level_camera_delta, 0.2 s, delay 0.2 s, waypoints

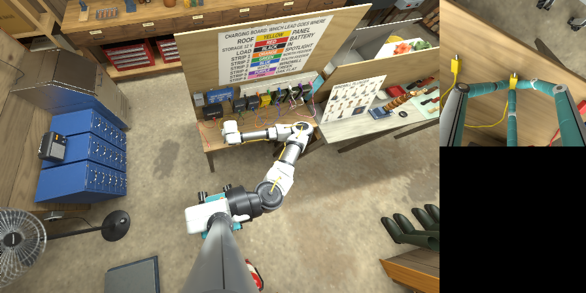R 43 1028 489, -5 97 24, -98 0 -22, 10, tips 0 -13 199, 10 7 198, -9 4 198. Base. Camera 1046, 0 93 37, 100 0 0

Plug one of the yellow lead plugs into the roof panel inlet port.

R455500450496501500490t500505499i496494498m502500500 B500500500
